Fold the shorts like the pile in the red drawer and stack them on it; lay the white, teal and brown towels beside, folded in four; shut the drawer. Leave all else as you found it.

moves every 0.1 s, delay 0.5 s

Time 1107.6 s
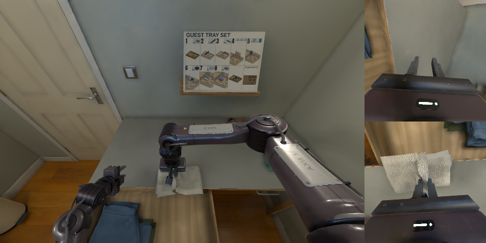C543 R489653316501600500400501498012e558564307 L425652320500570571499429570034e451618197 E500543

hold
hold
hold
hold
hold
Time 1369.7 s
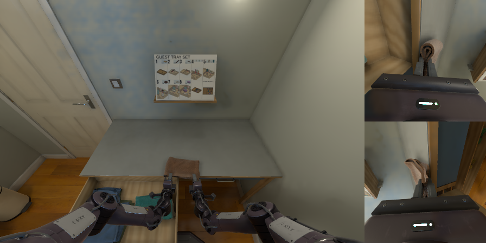C543 R520708338491538592500593462011e567619264 L480707339507541591500409541009e432616270 E500543

R501500498
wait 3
R501492496 L500493496501500500500
R501485494500501500500 L500486493
R500482493500502500490 L500484492501501500500
R500482493500502500500 L499484492502501500500e488498499
R500482494 L499483493502501500500e489499498
R500482494500501500500 L499484492
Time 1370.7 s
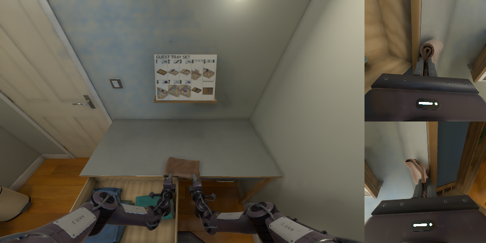C543 R520708338491538592500593462011e567619264 L480707339507541591500409541009e432616270 E500543

R500484492e509493507 L500484492
R500486491500500500500 L500486490500499500500
R500486491499499500500 L500487489
R500486490 L500486488500499500500e492500494
R501486490500499500500 L500485488500499500500e491501493
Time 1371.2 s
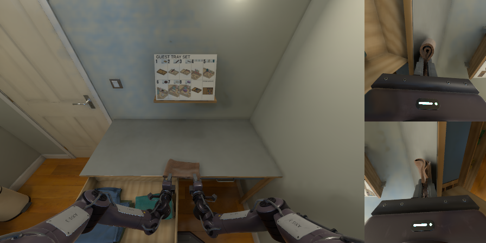C543 R520699335493539592499592461011e575616267 L480699335508540591501408540009e425614271 E500543

R500486490500499500500 L500486488500499500500e492501493
R500487490499499500500e511497498 L500487489499499500500e492502491
R500487490499499500500e512499493 L499487489499498500500e492503489
R500488489499499500500e511499494 L500487487499498500500e494504488
R500489488499499500500e510499493 L500488486499498500500e495505486
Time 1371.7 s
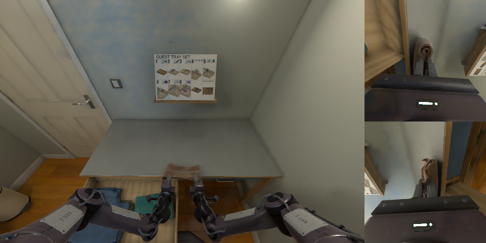C543 R520691330493541591500591459010e581613269 L480691330507541591500409541009e420612271 E500543

R500489488498499499500e510500490 L500489485499498500500e496505485
R501489487498499499500e509499492 L500490485498498501500e497505485
R500490487498499500500e508500492 L500490485498498501500e497506484
R500491488e508501490 L500490486499498500500e498506484
R500493493499500499500e505501493 L500494492e499503491
